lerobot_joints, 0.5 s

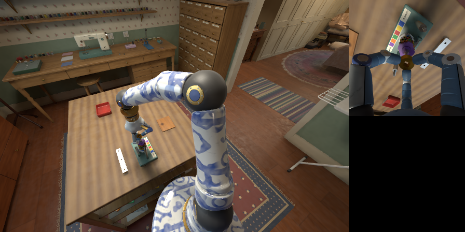R joints 11 27 48 105 -23 59 -58, 452 193 152, 0 0 -100, -24 97 0, 23, tips 0 -21 132, 17 10 132, -16 9 132. Torso joints 510. Base. Camera 18 129 720, 67 -19 -72, -28 -96 0
{"j1.pos": 10.9, "j2.pos": 27.0, "j3.pos": 47.6, "j4.pos": 104.6, "j5.pos": -23.4, "j6.pos": 58.8, "j7.pos": -57.7, "grip.pos": 16, "thumb_x.pos": 0.0, "thumb_y.pos": -20.5, "thumb_z.pos": 132.0, "index_x.pos": 17.2, "index_y.pos": 9.6, "index_z.pos": 131.8, "middle_x.pos": -15.9, "middle_y.pos": 8.9, "middle_z.pos": 131.8, "t1.pos": 509.8, "forward.pos": 0.0, "left.pos": 0.0, "turn_left.pos": 0.0}

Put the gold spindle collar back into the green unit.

{"j1.pos": 9.8, "j2.pos": 29.1, "j3.pos": 46.0, "j4.pos": 106.2, "j5.pos": -25.3, "j6.pos": 55.5, "j7.pos": -56.4, "grip.pos": 6, "thumb_x.pos": 0.0, "thumb_y.pos": -15.7, "thumb_z.pos": 129.4, "index_x.pos": 10.8, "index_y.pos": 5.2, "index_z.pos": 127.8, "middle_x.pos": -10.0, "middle_y.pos": 5.0, "middle_z.pos": 127.8, "t1.pos": 509.8, "forward.pos": -0.1, "left.pos": 0.1, "turn_left.pos": 0.0}
